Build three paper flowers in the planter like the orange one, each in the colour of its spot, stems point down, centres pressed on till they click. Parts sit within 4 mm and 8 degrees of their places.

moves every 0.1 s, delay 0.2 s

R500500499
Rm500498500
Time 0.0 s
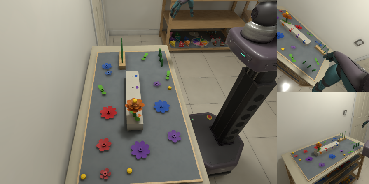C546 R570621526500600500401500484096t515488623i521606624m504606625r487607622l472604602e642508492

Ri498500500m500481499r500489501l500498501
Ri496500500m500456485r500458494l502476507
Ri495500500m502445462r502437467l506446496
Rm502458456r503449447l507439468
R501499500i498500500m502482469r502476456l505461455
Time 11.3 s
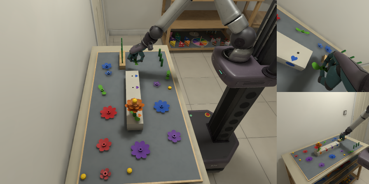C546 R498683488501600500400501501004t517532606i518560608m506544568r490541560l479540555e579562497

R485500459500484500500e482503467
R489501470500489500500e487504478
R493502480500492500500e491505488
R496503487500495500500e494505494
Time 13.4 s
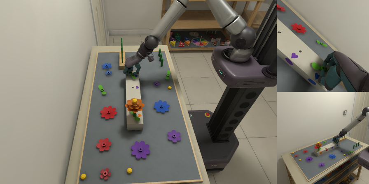C546 R495689468499600498402499480004t517532607i518559607m506543568r490541560l479540555e573570500

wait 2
R502501500
R502503500
R502504500
R501503500
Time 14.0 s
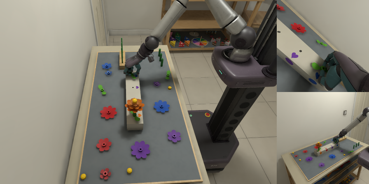C546 R495690467499600498402499480004t517533607i518559607m506543568r490541560l479540555e573571501

hold
R501501500
hold
hold
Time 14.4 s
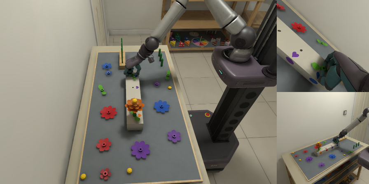C546 R495691467499600498402498480003t517533606i518559607m506543568r490541560l479540555e573572502

Rt500501500i500499500
Rt500500501i500500501
Rt500498500i500502500
Rt500495502i500504500
Rt500495500i500505500
hold
Rt500496500
Ri499501500
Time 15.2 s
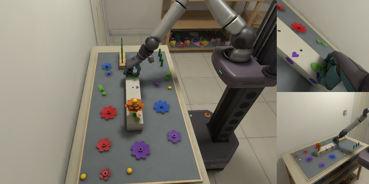C546 R495691467499600498402499480009t517530606i518563607m506543568r490541560l479540555e573572502

Rt500497501
R501499500
R501497500
R501494500
R500487500t499500500i500501500
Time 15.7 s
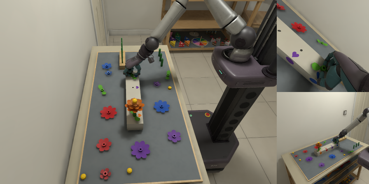C546 R495691467499600498402499480012t517527606i518564607m506543568r490541560l479540555e573572502

R499480499t500502500m500500503r500500502l500500502
R492478496m500500505
R481482491m500500505
R466488486r500500502l500500502
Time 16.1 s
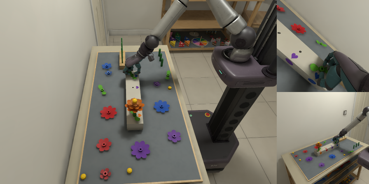C546 R495686467499600498402499480012t517527607i518565607m506543569r490541561l479540555e574565493

R454495481501499500500m500500502
R446503478r500500502l500500502
R443510476r500500502
R443515477501499500500
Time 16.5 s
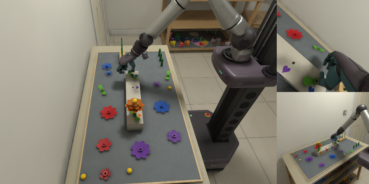C546 R482683462499600498402499479011t517528607i518565607m506543573r490541563l478540558e565567466

R445519478501499500500r500500502l500499501
R451522480501499500500r500499501
R459524484e480557476
R471523489l501500500e485548486
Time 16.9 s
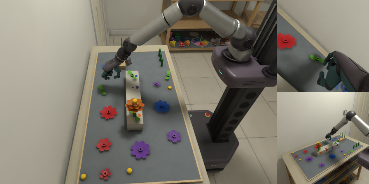C546 R461688453500600499402500478011t517528607i518565607m506543574r490541566l478540559e555585450

R482520493501500501500e489536494
R491514498e494522500
R497508500e497511502
Re498506501
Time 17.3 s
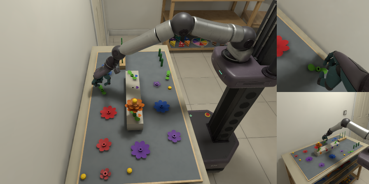C546 R451696449501600500403501477011t517528607i518565607m506543574r490540566l479539559e551597446

hold
hold
hold
hold
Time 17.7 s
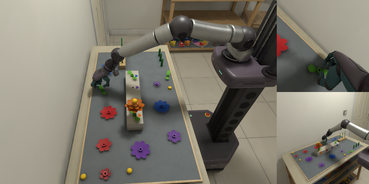C546 R450698449500600501403500477011t517528607i518565607m506543574r490540566l479539559e550599447

hold
R501499502
hold
R501499502
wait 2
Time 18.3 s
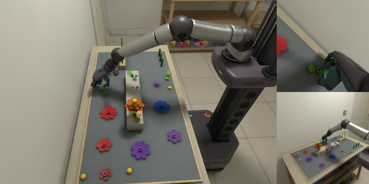C546 R450698449500600501403500477011t517528607i518565607m506543574r490540566l479539559e550599447

R501500501
R502503501
R502505501499500500500
R502506500
R501506500
R501506500
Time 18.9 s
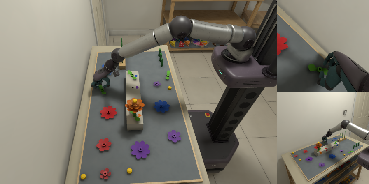C546 R450700449500600500403500477011t517528607i518565607m506543574r490540566l479539559e550600447

R501506501
R501505501
R502506500
R502506500
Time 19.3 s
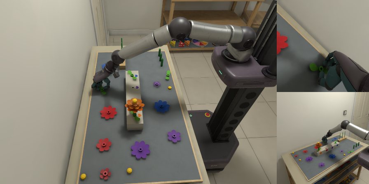C546 R450702449500600500403500477011t517528607i518565607m506543574r490540566l479539559e550602448

R501506500
R501506501
R501506501
hold
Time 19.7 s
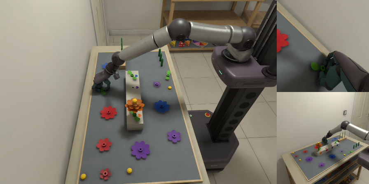C546 R450705449500600500403500477011t517528606i518565607m506543574r490540566l479539559e549604448

R501499501
Ri499501501
R501499500
hold
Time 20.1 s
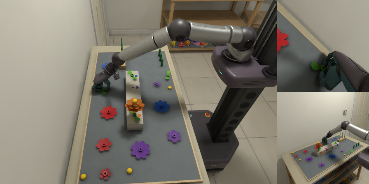C546 R450705449500600500403500477011t517528606i518565607m506543574r490540566l479539559e549604448

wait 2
Rt500505500i500496501
hold
Ri500495500
Rt500502500i500495500
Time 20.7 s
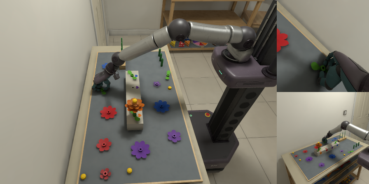C546 R450704449500600500403500477007t517531607i518563608m506543574r490540566l479539559e549604448

Rt500499499i500498499
Rt500500499i500498499m500500497r500500498l500500498
Rt501502499i501497499r500500497
Rt501503499m500500497l500500497
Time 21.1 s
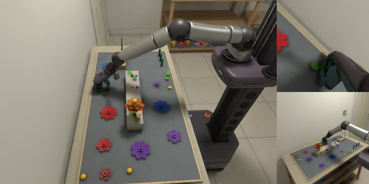C546 R450704449500600500403500477006t517531606i518561608m506543574r490540566l479539559e549604448

Rm500500497r500500497
R501498501t500503499m500500497l500500498
R501497501i500497499r500501498l500501498
R501495501m500501498
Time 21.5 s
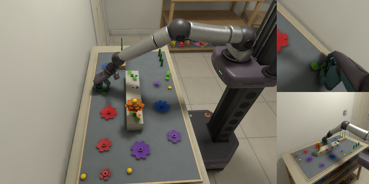C546 R450704449500600500403500477005t518532606i519561608m506543569r491540562l479539556e549604448

R502492500
R503484499r499501499
R507477496
R514471491
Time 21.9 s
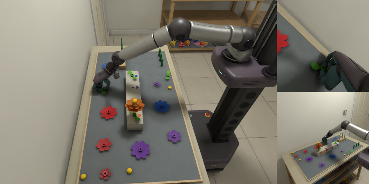C546 R450702449500600500403500477005t518532606i518560608m506544567r490541561l479540555e550601448

R523468484
R533470478
R541473472
R545479470
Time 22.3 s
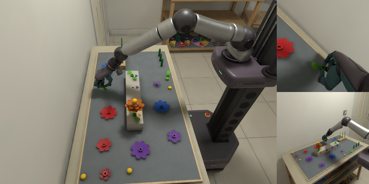C546 R456693445500600500403499478005t518533606i518560608m506544567r490541560l478540554e553592446

R547483468500501499500
R548488468
R547490467
R544494470
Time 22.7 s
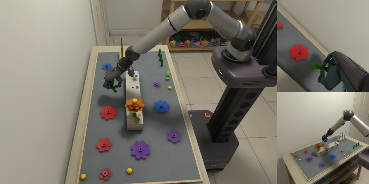C546 R472685434500600500402500478004t518533606i518560608m506544567r490541560l478540554e562575442

R539497474
R531500480
R522501486
R515502491
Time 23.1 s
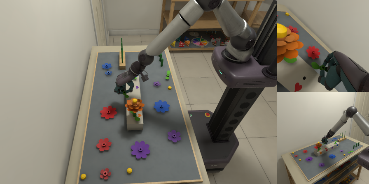C546 R487683423500600500402500479004t518533606i518560608m506544567r490541560l478540554e570565440

R511503494
R507503497
R504503499
hold
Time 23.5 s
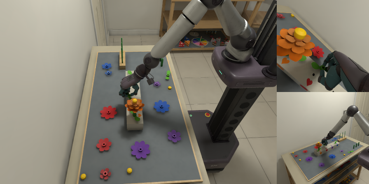C546 R492685419500600500402500478004t518533606i518560608m506544567r490541560l478540554e571563440

hold
hold
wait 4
R506504501499502501500
R510509501498503501500e490503526
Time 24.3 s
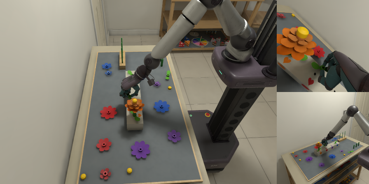C546 R493685419500600500402500479004t518533606i518560608m506544567r490541560l478540554e571563441

R513512501498504501500e487506534
R512510500497504501500
R510508500498503501500
R506505500
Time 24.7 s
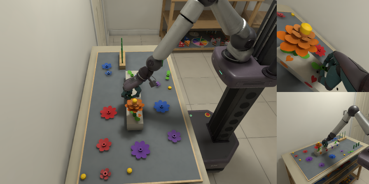C546 R496689418499600498402499482004t518533606i518560608m506544567r490541560l478540554e567565451

hold
hold
hold
hold
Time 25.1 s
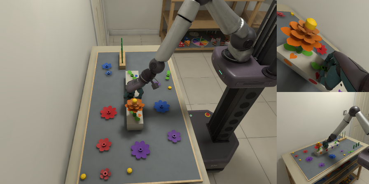C546 R498691418499600497401498484004t518533606i518560608m506544567r490541560l478540554e566566454

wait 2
R500501502
R500502502
R501503502
R501502501
R501499501
hold
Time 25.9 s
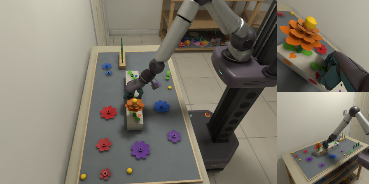C546 R497691418499600496401498484004t518533606i518559607m506544567r490541560l478540554e565566455

hold
hold
hold
hold
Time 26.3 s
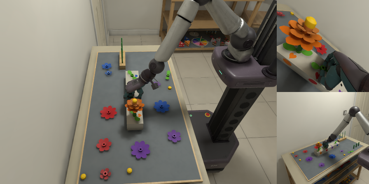C546 R497691418499600496401498484004t518533606i518559607m506544567r490541560l478540554e566566455

hold
Rt500501500i500499500
Rt500499500i500501500
Rt500497500i500503500
Rt500495500i500505500
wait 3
